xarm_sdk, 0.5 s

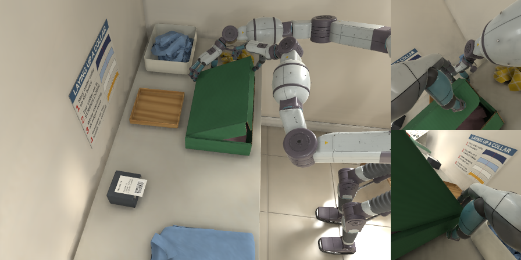R 917 -390 68, 25 23 -94, 70 63 34, 81, tips 21 7 153, 29 109 154, 6 108 154. L 707 -354 225, 34 -14 -93, -87 34 -37, 85, tips 21 -5 153, 29 -110 154, 6 -110 154. Base. Camera 787 871 1290, 8 -60 -80, -99 -13 0
right.set_servo_cartesian([917.5, -389.6, 67.7, 160.0, 0.1, 132.3])
right.set_gripper_position(576)
right.move_thumb(21.2, 7.5, 152.9)
right.move_index(29.1, 108.8, 154.3)
right.move_middle(5.5, 108.3, 154.4)
left.set_servo_cartesian([707.1, -353.6, 225.2, -158.4, -0.4, -111.4])
left.set_gripper_position(604)
left.move_thumb(21.3, -5.4, 152.9)
left.move_index(29.3, -110.4, 154.4)
left.move_middle(5.9, -110.4, 154.3)
base.move(0.0, 0.0, 0.0)

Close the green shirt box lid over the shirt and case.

right.set_servo_cartesian([916.9, -390.2, 67.8, 159.8, 0.1, 132.4])
right.set_gripper_position(565)
right.move_thumb(21.3, 7.5, 153.0)
right.move_index(30.4, 104.7, 154.8)
right.move_middle(5.6, 108.7, 154.4)
left.set_servo_cartesian([728.9, -353.2, 264.5, -159.8, -0.1, -111.5])
left.set_gripper_position(494)
left.move_thumb(18.3, -10.7, 153.9)
left.move_index(29.3, -110.3, 154.4)
left.move_middle(6.0, -110.4, 154.3)
base.move(-0.2, 0.0, 0.0)
